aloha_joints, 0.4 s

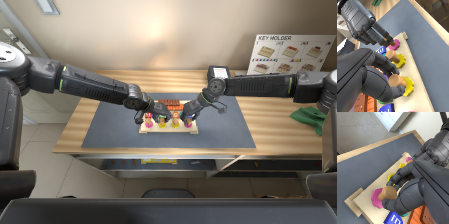R joints 95 42 -120 101 126 -42 -68, 445 -99 66, 0 -1 -100, -22 98 -1, 21, tips 12 23 104, 20 57 105, 5 56 105, -8 34 52, -17 33 47. L joints 103 31 -131 110 90 -18 -1, 443 31 65, 0 1 -100, -23 97 1, 20, tips 15 -23 104, 20 -56 105, 6 -57 105, -8 -34 52, -17 -33 47. Torso joints 730. Base. Head 0 54. Camera 128 -1 570, 59 0 -81, 0 -100 0
[1.798, 0.538, -2.283, 1.926, 1.565, -0.312, -0.022, 0.25, 0.015, -0.023, 0.104, 0.020, -0.056, 0.105, 0.006, -0.057, 0.105, -0.008, -0.034, 0.052, -0.017, -0.033, 0.047, 1.658, 0.728, -2.092, 1.768, 2.206, -0.731, -1.184, 0.26, 0.012, 0.023, 0.104, 0.020, 0.057, 0.105, 0.005, 0.056, 0.105, -0.008, 0.034, 0.052, -0.017, 0.033, 0.047, 0.730, 0.000, 0.000, 0.000, 0.001, 0.941]

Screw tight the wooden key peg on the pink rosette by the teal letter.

[1.569, 0.577, -1.966, 1.721, 2.088, -0.729, -1.008, 0.07, 0.012, -0.035, 0.101, 0.019, -0.050, 0.104, 0.005, -0.049, 0.103, -0.008, -0.034, 0.049, -0.017, -0.033, 0.044, 1.856, 0.726, -2.362, 1.976, 1.738, -0.313, -0.275, 0.07, 0.015, 0.035, 0.101, 0.019, 0.050, 0.103, 0.005, 0.049, 0.102, -0.008, 0.034, 0.050, -0.017, 0.033, 0.045, 0.729, 0.000, 0.000, 0.000, 0.002, 0.941]
